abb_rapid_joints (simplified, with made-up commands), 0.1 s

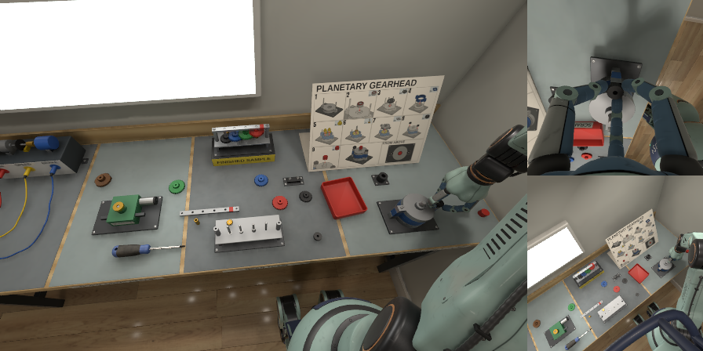R joints 49 26 114 11 34 146, 280 -342 91, 1 -1 -100, -92 39 -1, 24, tips 0 -21 146, 18 9 147, -15 12 146. Torso joints 267. Base. Head -6 58. Camera 42 203 700, 53 -5 -85, -10 -99 0
MoveAbsJ [48.6,26.5,113.8,11.0,33.9,145.6], v10, fine, tool0;
g_MoveTo 24.2;
Set_thumb [0.0,-20.9,146.3];
Set_index [18.5,9.1,146.9];
Set_middle [-14.5,12.0,146.4];
Set_torso [267.0];
Set_base [0.0,0.0,0.0];
Set_head [-5.8,57.7];

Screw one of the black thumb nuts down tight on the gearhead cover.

MoveAbsJ [48.5,26.4,113.8,10.9,33.9,145.9], v10, fine, tool0;
g_MoveTo 27.9;
Set_thumb [0.0,-22.9,146.3];
Set_index [18.6,10.9,146.4];
Set_middle [-16.9,13.5,146.6];
